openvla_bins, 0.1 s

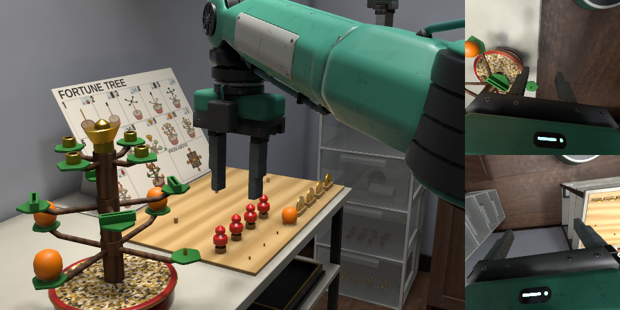R 390 -301 1337, 1 96 28, -42 26 -87, 110. L 5 39 676, -2 97 24, 82 15 -55, 48. Base. Camera 431, -1 -96 -28

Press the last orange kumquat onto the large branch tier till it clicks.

128 128 128 128 128 128 255 134 129 145 125 136 134 102 128 128 128
